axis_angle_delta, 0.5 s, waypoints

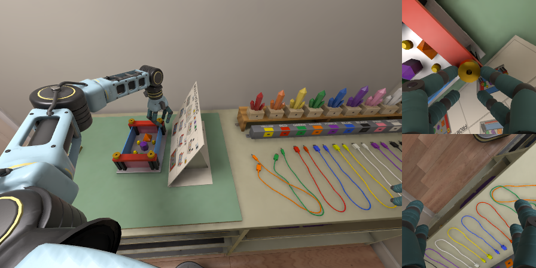R 432 -339 274, 0 0 -100, 24 97 0, 112, tips 19 -66 131, 19 66 131, -19 66 131, -19 -66 131. L 551 459 119, 0 0 -100, 95 -30 0, 25, tips 19 21 131, 19 -21 131, -19 -20 131, -19 19 131. Base. Head 27 45. Camera 127 37 604, 63 32 -71, 45 -89 0

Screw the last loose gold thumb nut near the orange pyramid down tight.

right position: 0.0 0.1 0.0; rotation: 0.99 -0.16 0.00 0.1; index: 0.0 0.0 0.0; middle: 0.0 0.0 0.0; ring: 0.0 0.0 0.0
left position: -1.3 1.5 0.0; rotation: 0.00 0.00 -1.00 62.6; gripper: 0.8; thumb: 0.0 -1.1 -0.4; index: 0.0 1.6 -0.6; middle: 0.0 1.6 -0.5; ring: 0.0 -1.5 -0.6
base: -0.1 0.1 0.0
